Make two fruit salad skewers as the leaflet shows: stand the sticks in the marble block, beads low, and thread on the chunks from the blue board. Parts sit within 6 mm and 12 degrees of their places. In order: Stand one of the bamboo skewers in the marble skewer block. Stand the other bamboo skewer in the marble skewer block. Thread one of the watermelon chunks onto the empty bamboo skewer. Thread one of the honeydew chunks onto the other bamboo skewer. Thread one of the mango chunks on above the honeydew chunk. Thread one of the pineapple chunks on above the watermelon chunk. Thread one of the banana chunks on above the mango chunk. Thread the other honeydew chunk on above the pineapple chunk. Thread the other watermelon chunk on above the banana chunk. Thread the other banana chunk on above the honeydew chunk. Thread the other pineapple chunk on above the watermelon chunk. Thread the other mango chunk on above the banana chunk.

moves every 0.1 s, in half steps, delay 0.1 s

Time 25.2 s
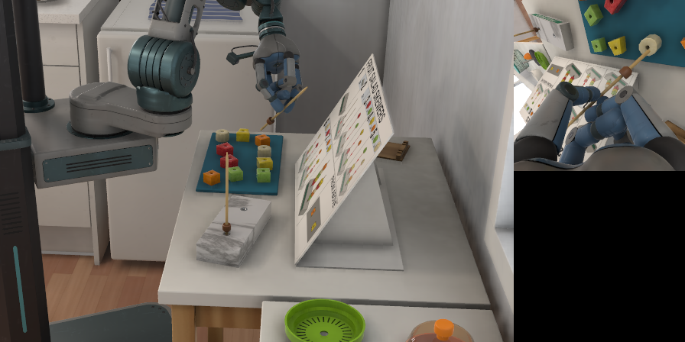C526 R515667672514568428587526541000t500489657i486500631m500508657r523500597e471583687

R453498395474514479500
R456498398474514479500
R461498396472512478500
R463496395468510478500
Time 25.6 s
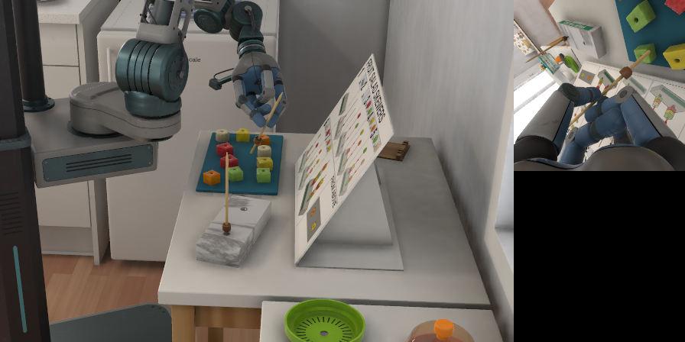C526 R506666649517550415594517529000t500490658i486500631m500509657r523500597e465584682

R469494395467508478500
R473492394465506477500
R477492392465504477500
R479496395465502477500e522564519
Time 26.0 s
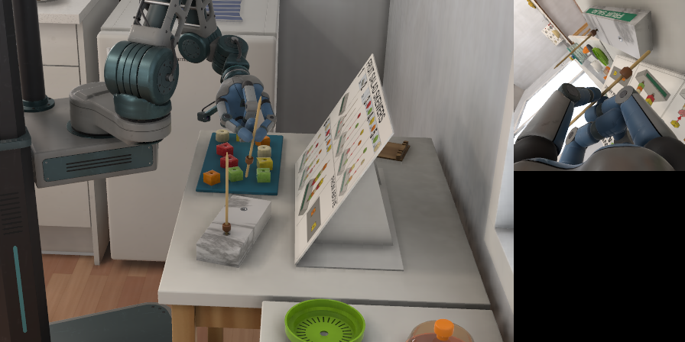C526 R499664623519519404598505521000t500490658i486500631m500509657r523500597e466591686

R482502405466502480500e532578520
R486520434477502487500e534574518
R494534467489500495500e524562515
R497526490496500498500e511536509
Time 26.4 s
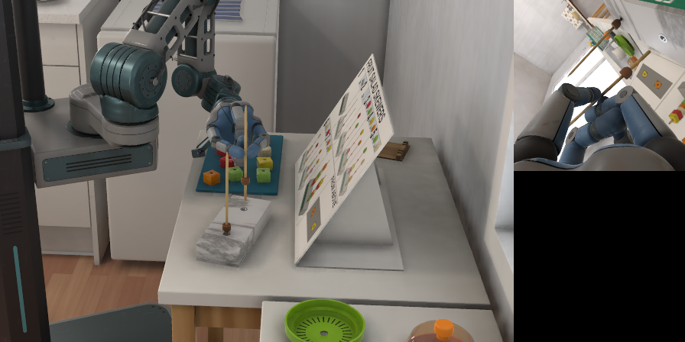C526 R497668610519503402598500519000t500490658i486500631m500509657r523500597e473606689

R500510498
hold
hold
R500500502506500503500
